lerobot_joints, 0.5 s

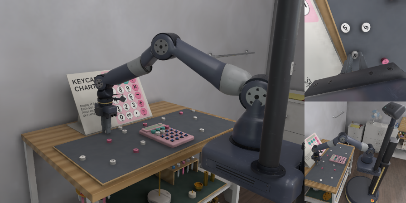R joints -20 72 41 0 66 107, 658 213 28, 0 0 -100, -100 -5 0, 20. Torso joints 520. Base. Camera -334 840 474, 71 -65 -26, -67 -74 1
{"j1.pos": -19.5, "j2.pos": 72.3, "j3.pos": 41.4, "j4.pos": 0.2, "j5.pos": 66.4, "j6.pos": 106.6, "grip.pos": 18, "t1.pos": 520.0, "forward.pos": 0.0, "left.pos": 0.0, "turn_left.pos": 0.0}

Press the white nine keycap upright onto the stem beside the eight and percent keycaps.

{"j1.pos": -17.2, "j2.pos": 59.8, "j3.pos": 58.6, "j4.pos": 0.2, "j5.pos": 61.4, "j6.pos": 76.9, "grip.pos": 0, "t1.pos": 520.0, "forward.pos": 0.0, "left.pos": 0.0, "turn_left.pos": 0.0}
